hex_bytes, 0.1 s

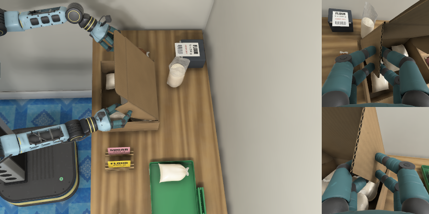R -18 1279 537, 91 7 40, 40 6 -92, 0, tips 19 -8 131, 19 6 130, -19 6 130, -19 -8 131. L -62 1232 820, 80 54 -27, -18 -23 -96, 0, tips 18 8 131, 19 -6 129, -19 -8 131, -19 7 131. Base. Camera 1465, 8 91 40, 100 -9 0

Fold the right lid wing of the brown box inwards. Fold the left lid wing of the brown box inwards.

7BD7FE7DD8228557BEFFF8008008008008008008008008008008008007A97F87EC7F385581BFFF800800800800800800800800800800800800800800800
